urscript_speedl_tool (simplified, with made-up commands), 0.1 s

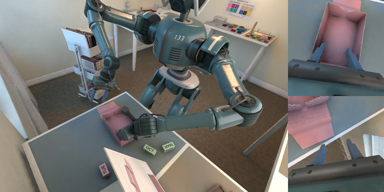R -194 545 555, -35 89 -28, -74 -45 -50, 58. L -33 563 386, -41 79 45, 77 3 64, 58. Base. Camera 1375, 6 67 74, 100 -9 0

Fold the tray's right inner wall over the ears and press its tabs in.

right: speedl(in_tool([-0.001, -0.040, 0.075, -0.07, -0.05, 0.01]), a=5)
right: rq_move(120)
left: speedl(in_tool([-0.067, 0.004, 0.078, -0.06, 0.08, -0.03]), a=5)
left: rq_move(120)
set_base([0.000, 0.000, 0.00])
